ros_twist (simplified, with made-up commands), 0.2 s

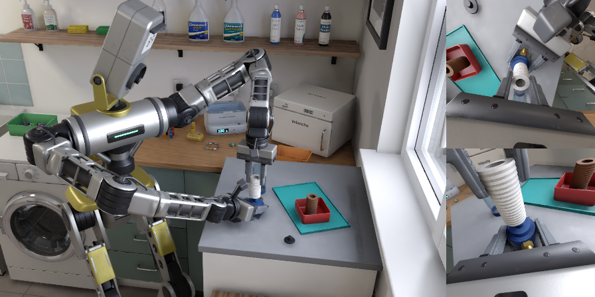R 342 310 22, -20 90 -39, 98 22 0, 58. L 341 309 117, 0 0 -100, -85 -52 0, 33. Base. Camera 1247 -472 851, -72 52 -46, 59 81 0

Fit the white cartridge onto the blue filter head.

right_twist: {linear: {x: 0.000, y: 0.000, z: 0.000}, angular: {x: 0.00, y: 0.00, z: 0.00}}
right_gripper: {position: 0.045}
left_twist: {linear: {x: 0.003, y: 0.003, z: -0.041}, angular: {x: 0.00, y: 0.00, z: 0.00}}
left_gripper: {position: 0.023}
cmd_vel: {linear: {x: 0.000, y: 0.000}, angular: {z: 0.00}}
